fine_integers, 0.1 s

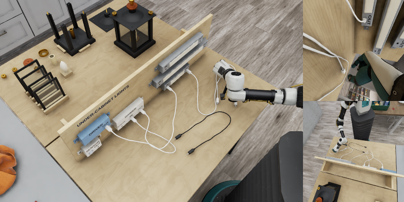R 326 -586 48, -34 -72 -60, 91 -42 -1, 13, tips 15 27 124, 15 67 126, 7 43 74, -10 40 66, -22 40 59. Base. Camera 496 376 1058, 13 -55 -82, -97 -23 0
32644,-58564,4800,20702,13207,-10356,1298,1507,2701,12431,1483,6674,12569,663,4325,7395,-990,4045,6610,-2176,3955,5946,0,0,0

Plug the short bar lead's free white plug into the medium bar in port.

32730,-58638,4739,20746,13187,-10240,1274,1570,2649,12371,1466,6645,12565,615,4342,7365,-993,4067,6588,-2160,3956,5955,8,-2,0
